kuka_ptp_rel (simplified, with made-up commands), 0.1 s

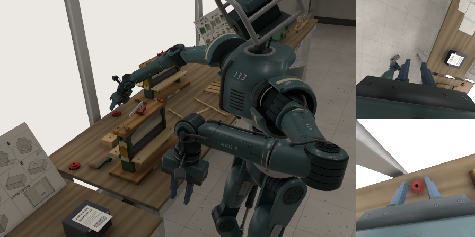R joints 55 66 -85 45 -109 31 47, 478 -724 55, 37 -45 -81, -77 -64 1, 46. L joints 122 75 -114 123 94 -85 -83, 394 319 307, 17 0 -98, 75 -64 14, 28. Torso joints 475. Base. Camera 554 1038 986, -19 -84 -51, -96 26 -5

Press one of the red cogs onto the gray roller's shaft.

; hold
